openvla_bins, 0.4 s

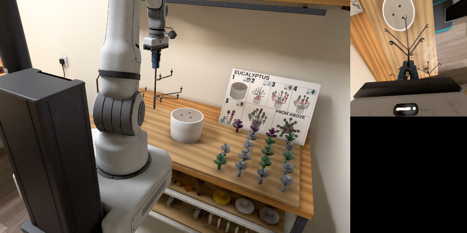R -85 -224 1021, -7 87 49, -59 36 -73, 6. Base. Camera 1466, 5 -88 -48

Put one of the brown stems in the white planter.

189 124 89 124 156 142 0 128 128 128
